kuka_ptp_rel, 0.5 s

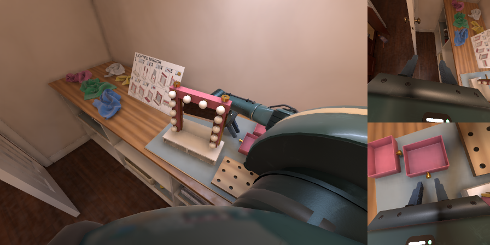R joints 35 54 -41 63 50 -113 -23, 343 -540 63, -58 -21 -79, -34 94 0, 30. L joints 96 61 -56 124 73 -101 59, 460 272 486, 70 6 -71, 9 -100 0, 54. Torso joints 433. Base. Head -35 44. Camera 97 -47 605, 59 -41 -70, -57 -82 0

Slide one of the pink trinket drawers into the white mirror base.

R: PTP_REL {A1 -4.80, A2 0.82, A3 0.40, A4 0.04, A5 0.52, A6 4.91, A7 0.12}
R: GRIP(0.0)
L: PTP_REL {A1 -0.04, A2 0.03, A3 -0.01, A4 -0.03, A5 -0.02, A6 0.05, A7 -0.04}
